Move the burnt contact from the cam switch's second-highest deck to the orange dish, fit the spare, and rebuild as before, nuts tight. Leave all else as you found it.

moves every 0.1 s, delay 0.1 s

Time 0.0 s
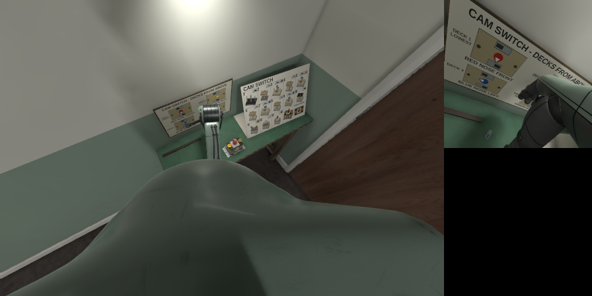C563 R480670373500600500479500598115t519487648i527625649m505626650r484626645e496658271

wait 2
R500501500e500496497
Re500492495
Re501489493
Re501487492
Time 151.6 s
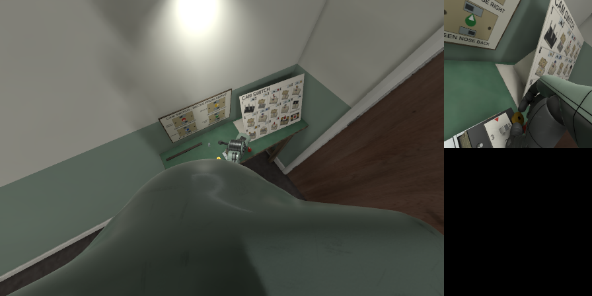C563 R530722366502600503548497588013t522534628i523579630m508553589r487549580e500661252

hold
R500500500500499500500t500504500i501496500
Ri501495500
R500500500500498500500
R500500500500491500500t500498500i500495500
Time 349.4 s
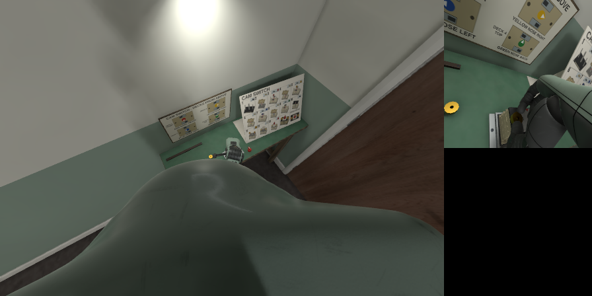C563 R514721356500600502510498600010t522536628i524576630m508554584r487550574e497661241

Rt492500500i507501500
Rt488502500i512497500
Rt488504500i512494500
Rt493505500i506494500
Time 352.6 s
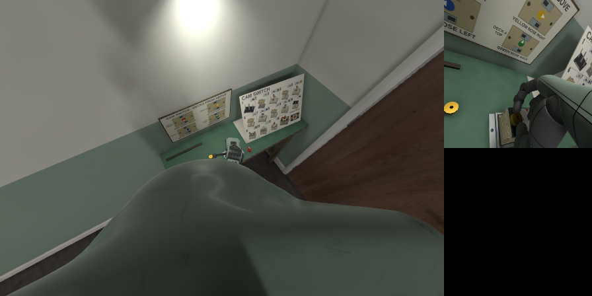C563 R514721357500600502510498600004t513540629i532572631m508554584r487550574e497661241

Rt510507496i495494496
Ri496493497
Rt507508496
Rt503499499i498501500
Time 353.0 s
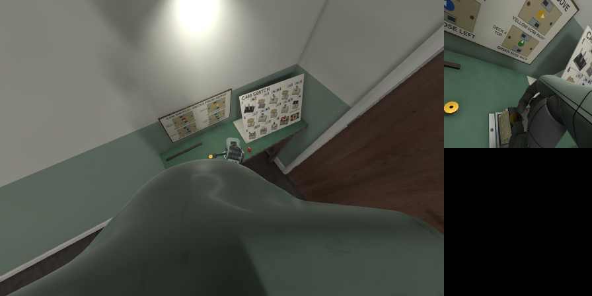C563 R514721357500600502510498600008t520537629i525574631m508554584r487550574e497661241

Rt502498499i500504500
Rt501498499i500505500
Rt497498500i503503500
Rt491500500i508500500
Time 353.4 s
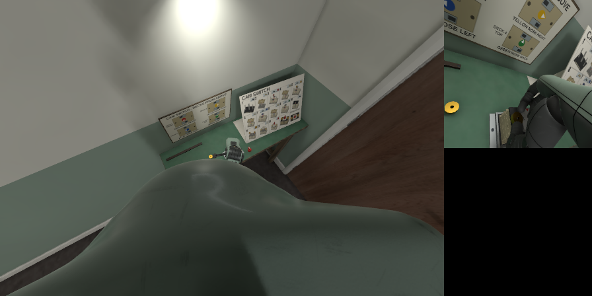C563 R514721356500600502510498600012t522535628i524578631m508554584r487550574e497661241

Rt487502501i511496500
Rt488504500i511494500
Rt494505500i505494499
Rt502508499i499493498
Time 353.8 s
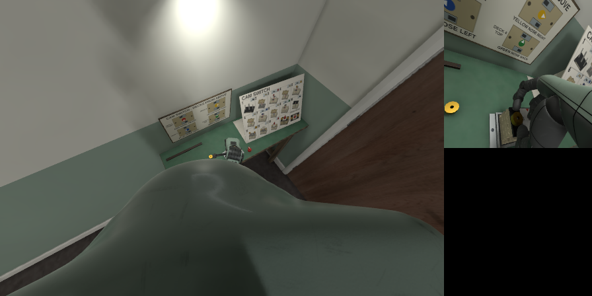C563 R514721356500600502509498600007t508538628i537574631m508554584r487550574e497661241

Rt507510498i495491497
Rt508507499i495492498
Rt507506498i495494498
Rt507506497i495494497
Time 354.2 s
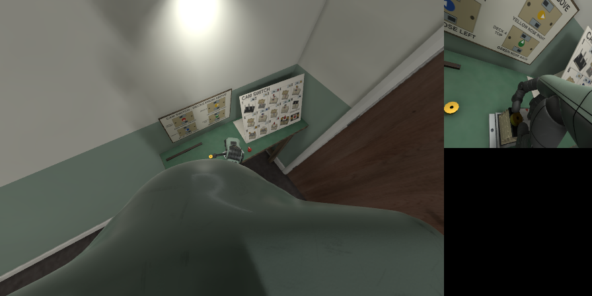C563 R514721357500600503510497600001t510542629i536570631m508554584r487550574e497661241

Rt508506496i495494496
Rt509506496i495494496
Rt510506496i495495496
Rt510507496i495494496
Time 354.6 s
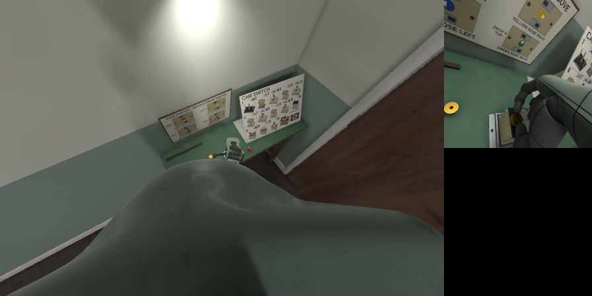C563 R514721357500600503510497600006t514538629i531572631m508554584r487550574e497661241

Rt509508496i495493496
Ri496493497
Rt502500499i497500500
Rt501499499i499503500
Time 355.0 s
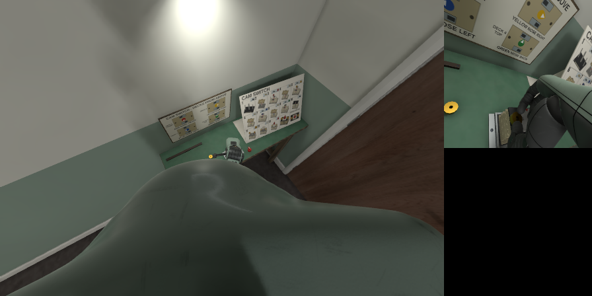C563 R514721357500600502510498600007t522537629i524574631m508554584r487550574e497661241

Rt501497499i500505499
Rt499498500i502504500
Rt494499500i507501500
Rt489501500i511498500
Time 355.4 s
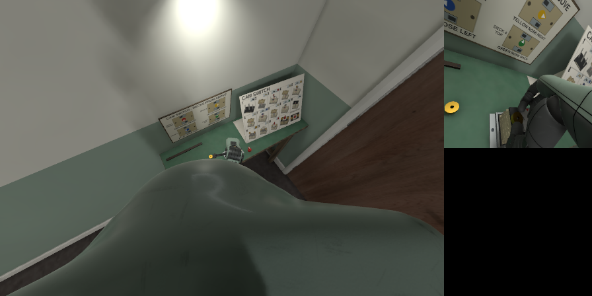C563 R514721356500600502510498600012t521535628i525578631m508554584r487550574e497661240

Rt487503500i511495500
Rt491505500i507494500
Rt498507500i501493499
Rt504509499i496491498
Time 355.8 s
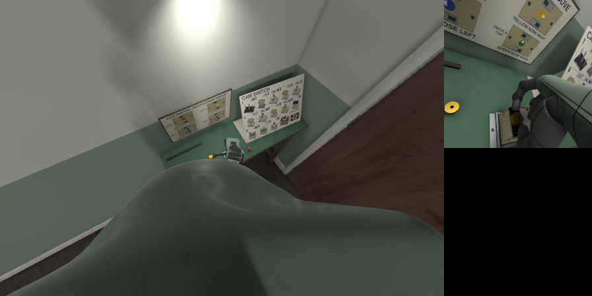C563 R514721356500600502509498600005t508539628i537573631m508554584r487550574e497661241

Rt507509498i495491497
Rt507506498i495494497
hold
Rt508505497i495494496
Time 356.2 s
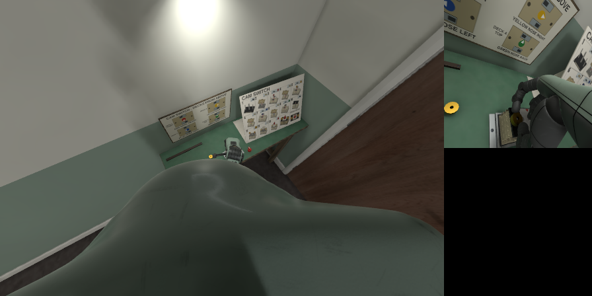C563 R514721357500600502509497600001t510542629i535570631m508554584r487550574e497661241

Rt509505497i495494496
Rt509505497i494494496
Rt509506496i494494496
Rt508507496i495494496
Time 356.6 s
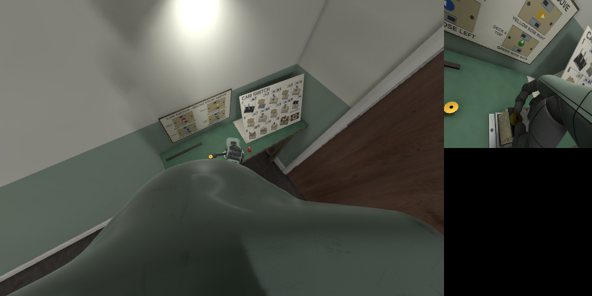C563 R514721357500600502510498600006t516539629i530573632m508554584r487550574e497661241

Rt507507496i496493496
Rt506508497i498493496
Rt503499500i499501499
Rt502498499i500505499
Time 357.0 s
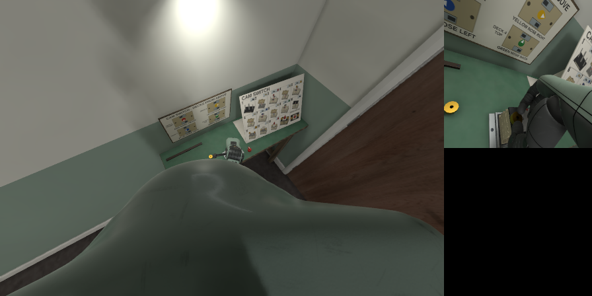C563 R514721356500600502510498600007t521538629i524574631m508554584r487550574e497661241

Rt501497500i501505500
Rt496498500i504503500
Rt490500500i509499500
Rt487503500i512496500
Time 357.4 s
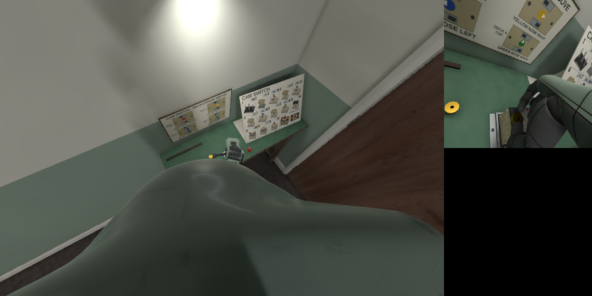C563 R514721356500600502510498600012t520535628i527578631m508554584r487550574e497661240

Rt489504500i510495500
Rt496506500i504494500
Rt502508499i497492498
Rt506510498i494490497
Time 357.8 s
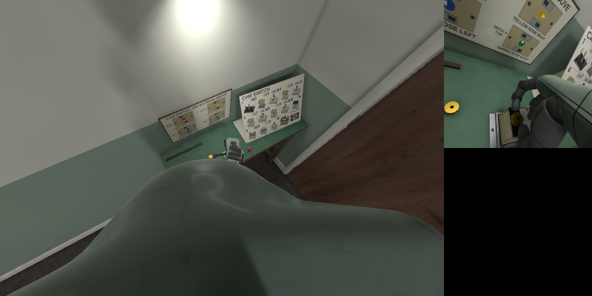C563 R514721356500600502509498600004t508540628i538572631m508554584r487550574e497661241

Rt507506498
Ri496494497
Rt508505498
Rt508505497i495495496
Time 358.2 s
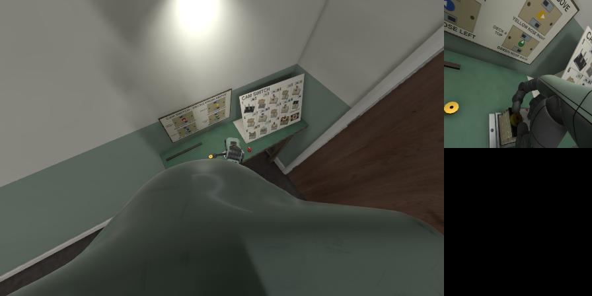C563 R514721357500600503509497600001t511541629i535570631m508554584r487550574e497661241

Rt509505497i494495496
Rt509506496i493495496
Rt509506496
Rt508507496i496494496
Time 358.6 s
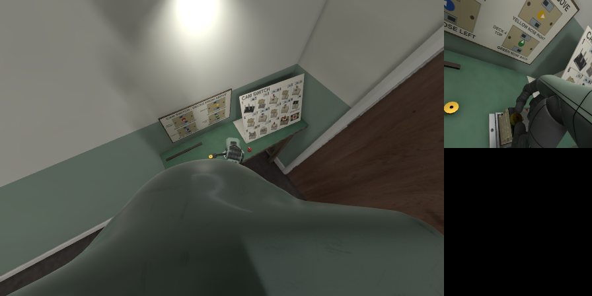C563 R514721357500600502510498600006t516539629i528573631m508554584r487550574e497661241

Rt508508497
Rt504499500i498501500
Rt502498500i499503500
Rt501497500i499505500
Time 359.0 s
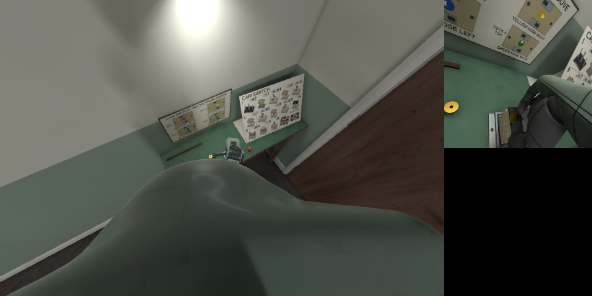C563 R514721356500600502510498600008t521537628i524575631m508554584r487550574e497661241

Rt498498500i502504500
Rt493500500i507501500
Rt488502500i511497500
Rt488504500i512494500
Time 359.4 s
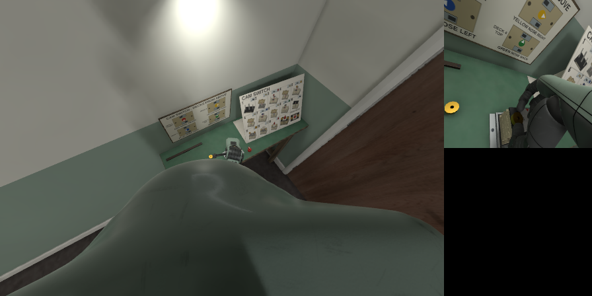C563 R514721356500600502510498600012t517535628i529578631m508554584r487550574e497661240

R500500500t493505500i507494500
Rt500507499i500493498
Rt505509498i495491497
Rt506509498i494491497
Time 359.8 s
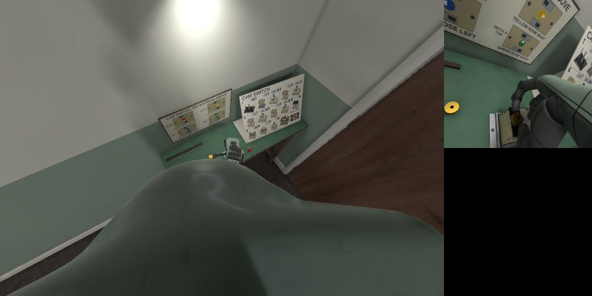C563 R514722356500600502510498600001t509542628i537570630m508554584r487550574e497661241

Rt507506499i496494498
Rt508505498i496495497
Rt509505497i495495496
Rt509505496i494495496
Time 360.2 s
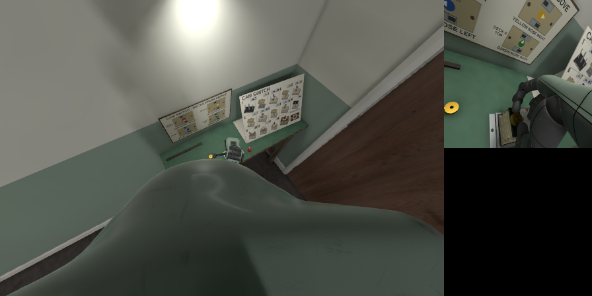C563 R514721357500600503510497600002t511541629i535570631m508554584r487550574e497661241

Rt509505496i494495496
Rt509506496i494494496
Rt509507497i496494497
Rt509508496i497493497
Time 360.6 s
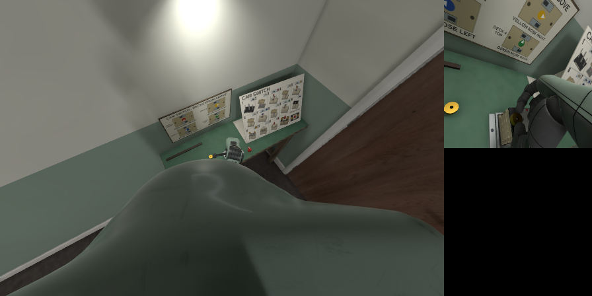C563 R514721357500600502510498600007t517538629i527574631m508554584r487550574e497661241

Rt507508496i499493497
Rt503499499i499502500
Rt501498499i500505500
Rt499498499i501505500
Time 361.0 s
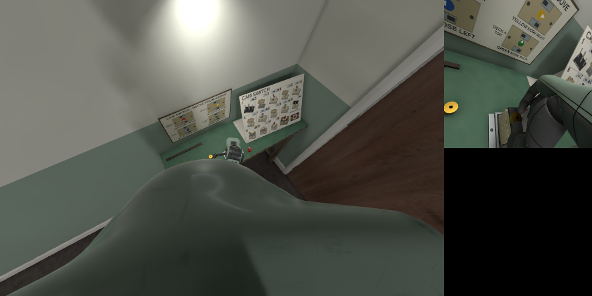C563 R514721357500600503510497600009t522536628i524575630m508554584r487550574e497661241

Rt495499500i505502500
Rt490501500i510498500
Rt487503500i511495500
Rt490504500i508494500
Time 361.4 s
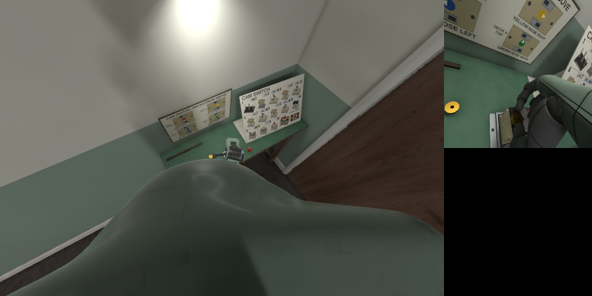C563 R514722356500600502510498600011t514536628i532577631m508554584r487550574e497661240

Rt497506500i502494499
Rt504508499i497492498
Rt507510498i495491497
Rt507506499
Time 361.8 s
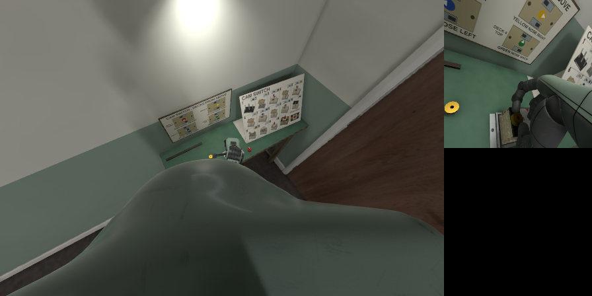C563 R514721356500600502510498600001t509542628i536570630m508554584r487550574e497661241

Rt507506498i495494497
Rt508505497
Rt508505497i494495497
Rt509506496i494495496
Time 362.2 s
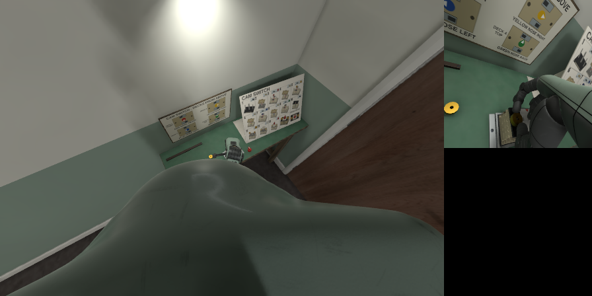C563 R514721357500600502510498600003t511540629i534571631m508554584r487550574e497661241

Rt510507496
Rt509507496i495494496
Rt508508496
Rt506508496
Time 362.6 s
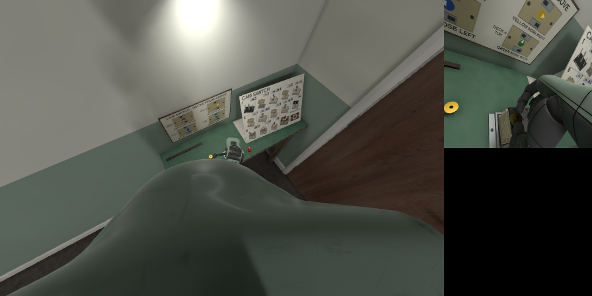C563 R514721357500600502510498600007t519537629i526574631m508554584r487550574e497661241

Rt502499499i499501500
Rt501498499i499504500
Rt501497500i500505500
Rt497498500i503503500
